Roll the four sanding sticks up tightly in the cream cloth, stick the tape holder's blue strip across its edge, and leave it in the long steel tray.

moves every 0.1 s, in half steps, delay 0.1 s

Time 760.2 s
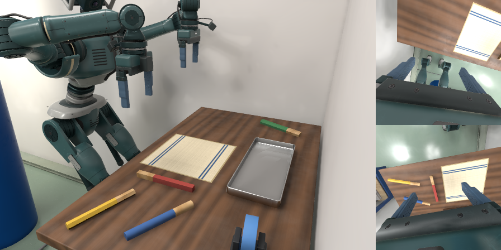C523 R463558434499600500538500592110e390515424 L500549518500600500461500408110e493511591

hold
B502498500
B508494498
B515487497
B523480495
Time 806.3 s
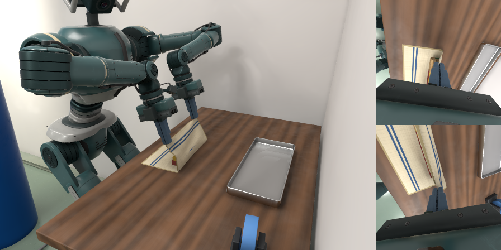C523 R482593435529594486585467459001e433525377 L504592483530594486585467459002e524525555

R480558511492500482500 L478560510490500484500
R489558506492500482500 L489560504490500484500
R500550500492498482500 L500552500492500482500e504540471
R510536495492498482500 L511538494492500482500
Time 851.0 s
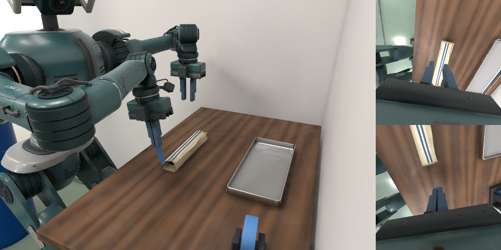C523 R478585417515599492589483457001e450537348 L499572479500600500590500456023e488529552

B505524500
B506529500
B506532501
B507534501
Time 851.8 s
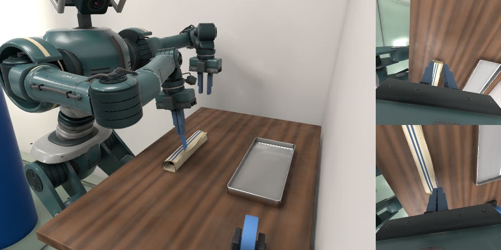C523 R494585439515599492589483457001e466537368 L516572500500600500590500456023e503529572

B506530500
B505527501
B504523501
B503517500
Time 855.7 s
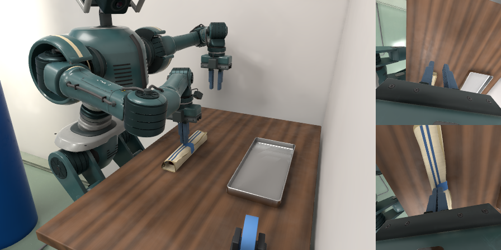C523 R495602456504600498591496458001e476548383 L526572514500600500590500456023e515529587

hold
hold
hold
hold
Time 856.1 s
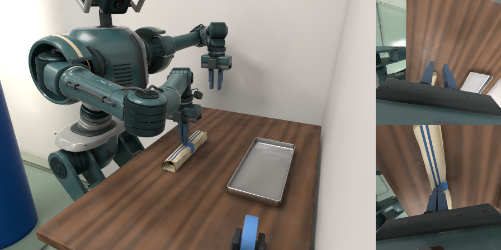C523 R495602456504600498591496458001e476548383 L526572514500600500590500456023e515529587

hold
hold
hold
hold
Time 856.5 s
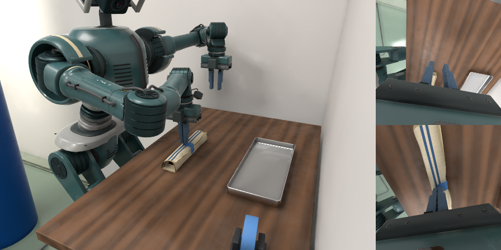C523 R495602456504600498591496458001e476548383 L526572514500600500590500456023e515529587

hold
hold
hold
hold
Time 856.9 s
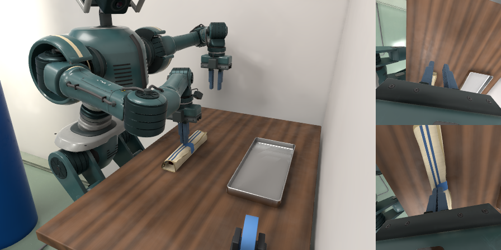C523 R495602456504600498591496458001e476548383 L526572514500600500590500456023e515529587

hold
hold
hold
hold
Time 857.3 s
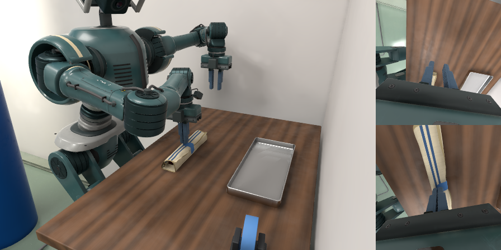C523 R495602456504600498591496458001e476548383 L526572514500600500590500456023e515529587

hold
R500500500502500504500
R500500500507500517500
R500500500513500527500
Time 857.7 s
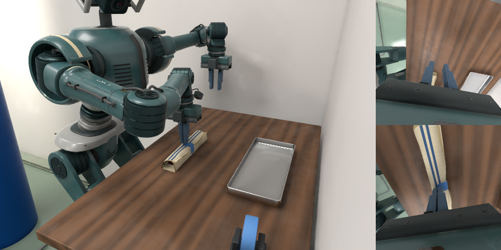C523 R495602456501600499591499458001e476548383 L526572514500600500590500456023e515529587

R500500500515500534500
R500500500517500536500
R500500500518500537500
R500500500517502536500
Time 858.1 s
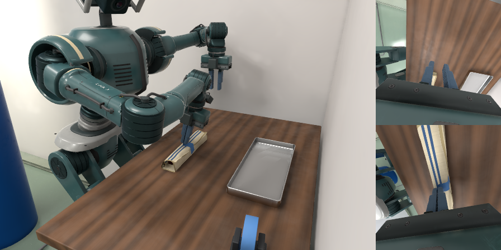C523 R495602456476597511588526460001e475552382 L526572514500600500590500456023e515529587

R500500500515500534500
R499500502515500532500
R500500500510500522500
hold
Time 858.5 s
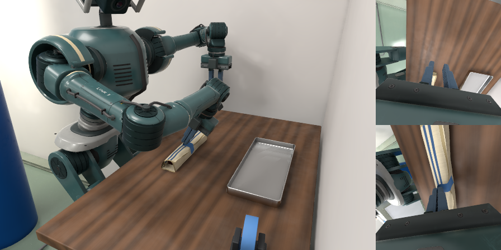C523 R495602456454586522578551464001e475557384 L526572514500600500590500456023e515529587

R500500500500500503500
hold
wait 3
R498502499
hold
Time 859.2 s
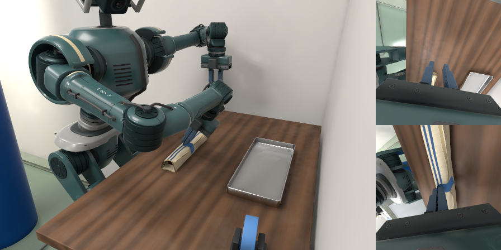C523 R495602456452585522577553464001e475557385 L526572514500600500590500456023e515529587

hold
hold
hold
hold
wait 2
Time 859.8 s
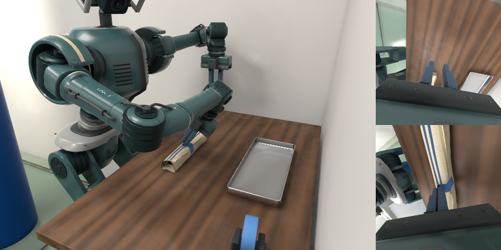C523 R495602456452585522577553464001e475557385 L526572514500600500590500456023e515529587

hold
hold
R500500500500500497500
R499502502493502486500
R497506500487502473500
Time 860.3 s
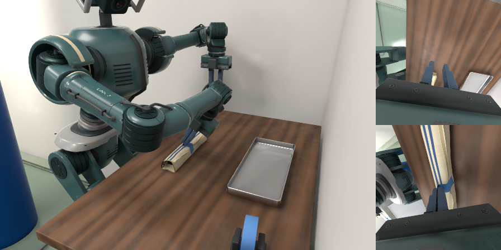C523 R495602456454586522578551464001e475557384 L526572514500600500590500456023e515529587

R496508502485502468500
R496510502485500468500
R496510502487500473500
R496510502488500477500
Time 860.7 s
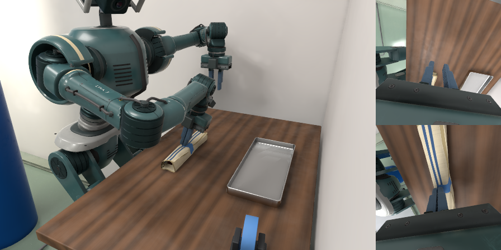C523 R494604456475596512587528459001e474554382 L526572514500600500590500456023e515529587

R497510500493500483500
hold
hold
hold
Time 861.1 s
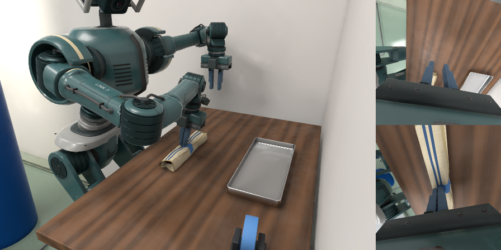C523 R494605456485599508589517458001e474552382 L526572514500600500590500456023e515529587

hold
hold
hold
hold
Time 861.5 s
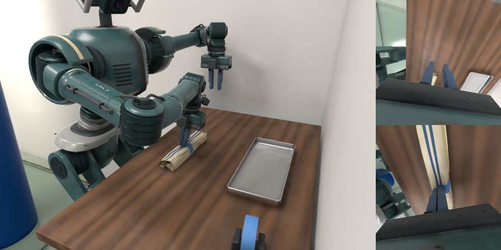C523 R494605456484598508589517458001e474552382 L526572514500600500590500456023e515529587

hold
hold
hold
R497504500
R496504502500500500510
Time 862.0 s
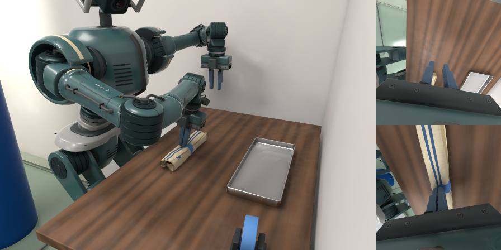C523 R494605456485598508589517458001e474552382 L526572514500600500590500456023e515529587

R495504503500500500507
R495502503499500502509
R493502502
R493500502500500500510
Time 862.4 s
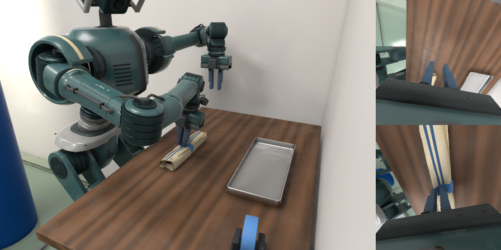C523 R493605457484599507589517458013e474553382 L526572514500600500590500456023e515529587

R492500503
R495500503
hold
hold
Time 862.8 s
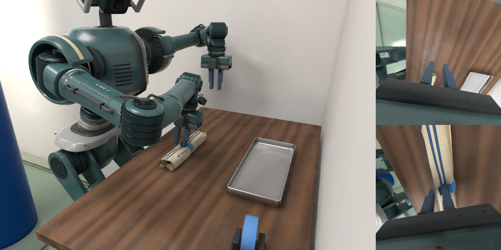C523 R491605457485599507589517458019e475553382 L526572514500600500590500456023e515529587

hold
hold
hold
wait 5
R500496500498500496500
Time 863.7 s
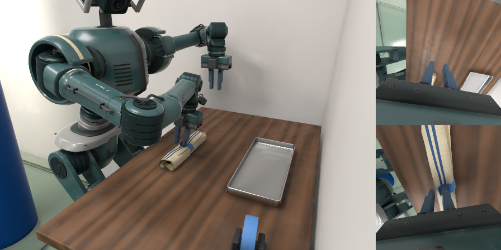C523 R491605458485599507589517458019e475553382 L526572514500600500590500456023e515529587

R499492502495500493500
R495494503494500489500
R490498505493500486500
R489502504493500486500
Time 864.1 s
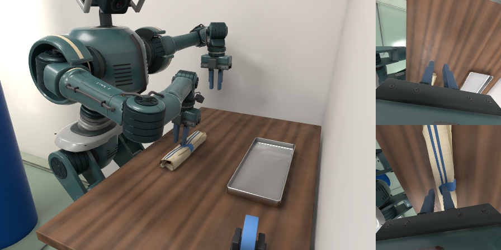C523 R491604458491600504590510457019e475551383 L526572514500600500590500456023e515529587

R492504503495500488500
R495506503497500492500
R496508502497500495500
R500506500498500496500
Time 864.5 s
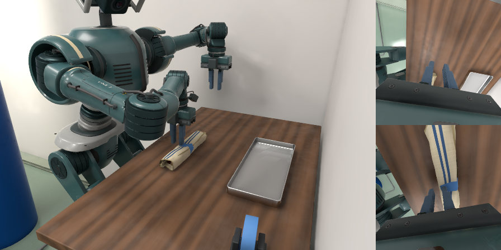C523 R489604459499600501590501457019e476550384 L526572514500600500590500456023e515529587

R500502500
R500496500
R501486498500500500540
R505484497500500500540
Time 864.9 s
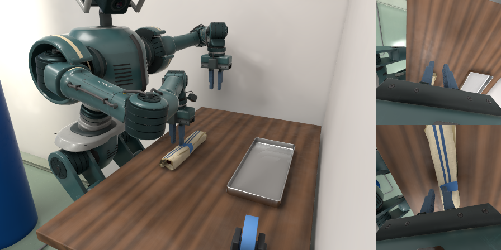C523 R489604459500600500590500457019e476550384 L526572514500600500590500456023e515529587

R511486496500500500539
R520488496
R524492494
R524494494
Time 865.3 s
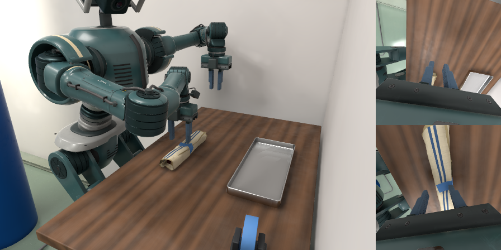C523 R492601458500600500590500457054e477548384 L526572514500600500590500456023e515529587

R522496493
R514498496
hold
hold
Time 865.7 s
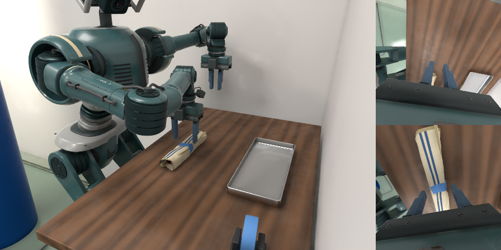C523 R496600457500600500590500457062e477547384 L526572514500600500590500456023e515529587

R500500500
hold
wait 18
R502512504500502500497
R501524508500504500496
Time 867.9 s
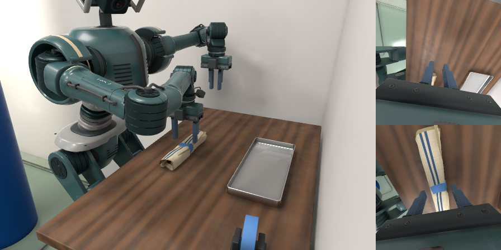C523 R496601457501600500590500457062e477547384 L526572514500600500590500456023e515529587

R500532506499504502500
R502534501500502500497
R500534500
R500532500
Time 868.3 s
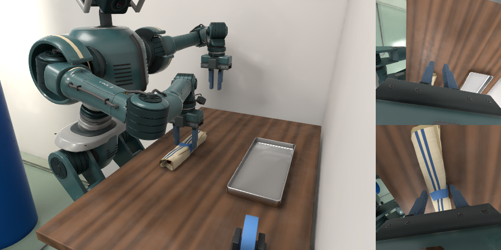C523 R496607458500600500589500455055e477551385 L526572514500600500590500456023e515529587

R500526500
R500518500
R500508500
hold
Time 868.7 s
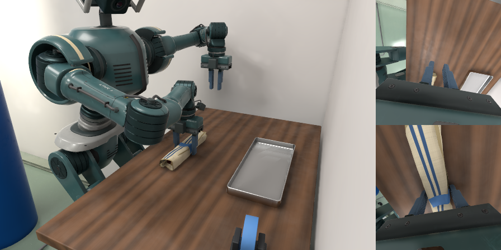C523 R496612458500600500589500455055e476554385 L526572514500600500590500456023e515529587

R500500500
R500500500500500500497
hold
R500500500500500500497
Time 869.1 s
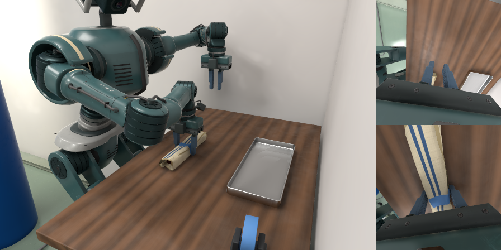C523 R496612458500600500589500455052e476554385 L526572514500600500590500456023e515529587

hold
R500500500500500500497
hold
R500500500500500500497
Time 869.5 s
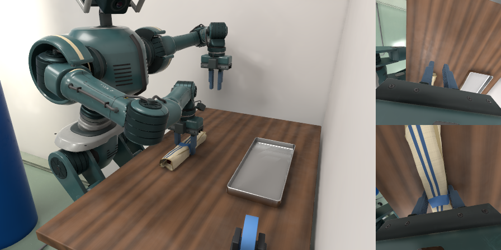C523 R496612458500600500589500455046e476554385 L526572514500600500590500456023e515529587

hold
R500500500500500500497
hold
R500500500500500500497
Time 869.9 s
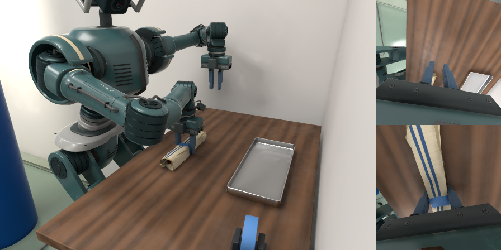C523 R496612458500600500589500455040e476554385 L526572514500600500590500456023e515529587

hold
R500500500500500500497
hold
hold
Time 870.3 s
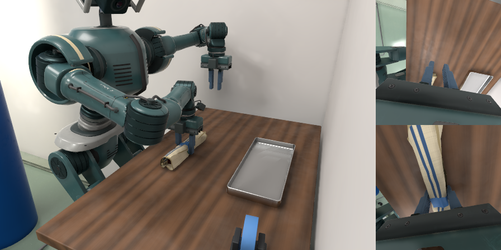C523 R496612458500600501589501455039e476554385 L526572514500600500590500456023e515529587

hold
hold
hold
hold
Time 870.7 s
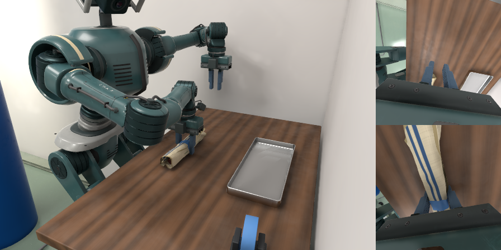C523 R496612458500600500589500455037e476554385 L526572514500600500590500456023e515529587

hold
hold
hold
hold
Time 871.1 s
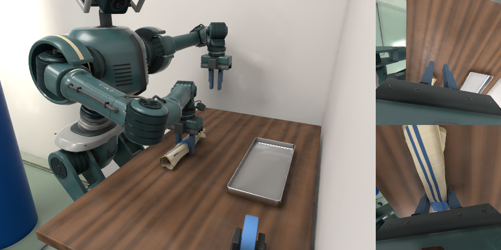C523 R496612458500600500589500455036e476554385 L526572514500600500590500456023e515529587

hold
hold
hold
hold
hold
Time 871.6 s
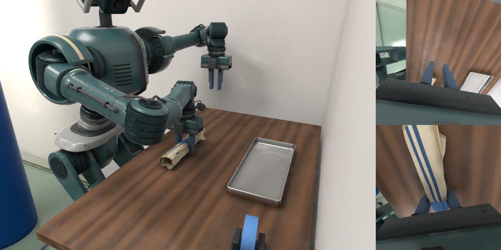C523 R496612458500600500589500455036e476554385 L526572514500600500590500456023e515529587

R500500500500500500497
R500500500500500500496
R500500500500500500508
hold
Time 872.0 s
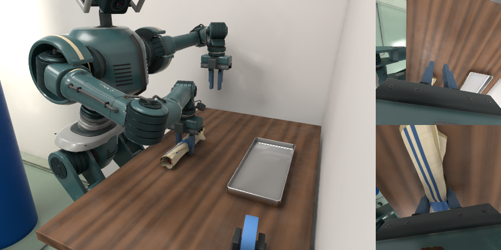C523 R496612458500600500589500455035e476554385 L526572514500600500590500456023e515529587

hold
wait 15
R503482500
R504462498
R504452498
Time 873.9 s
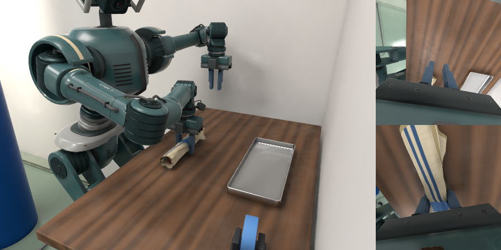C523 R496611458500600500589500455035e476553385 L526572514500600500590500456023e515529587

R505456497
R504468498
R501482498
R500490500
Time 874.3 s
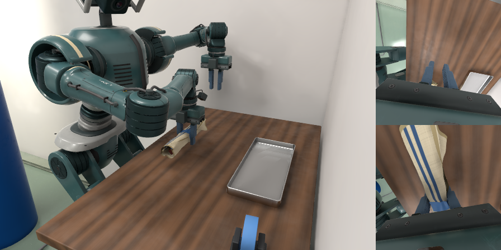C523 R497602457500600500589500455035e477549384 L526572514500600500590500456023e515529587

R500494500
R500496500
hold
hold
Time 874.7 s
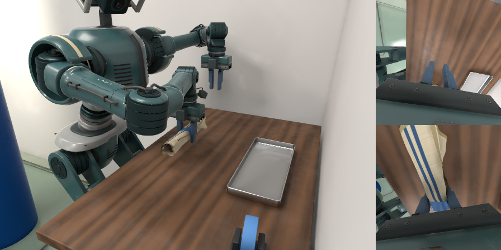C523 R497601457500600500589500455035e477548384 L526572514500600500590500456023e515529587

hold
R534500485
R569498470
R585498463
R584498462
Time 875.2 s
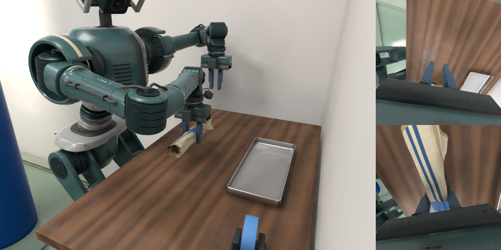C523 R504601454500600500589500455035e477547384 L526572514500600500590500456023e515529587

R582496463
R582496463498502499500
R582498463
R581498465
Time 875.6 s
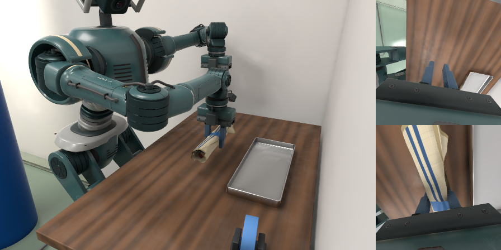C523 R522601446499600500589501454035e478545385 L526572514500600500590500456023e515529587

R581498465
R584498464
R582498463
R578500465
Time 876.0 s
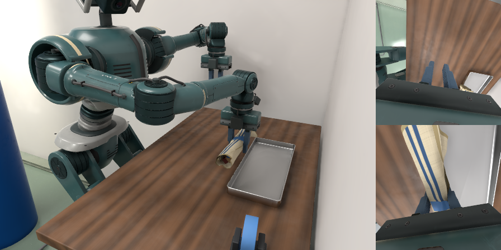C523 R539601439499600500589501454035e481544391 L526572514500600500590500456023e515529587

R559512475
R541526483
R522540490
R510544495
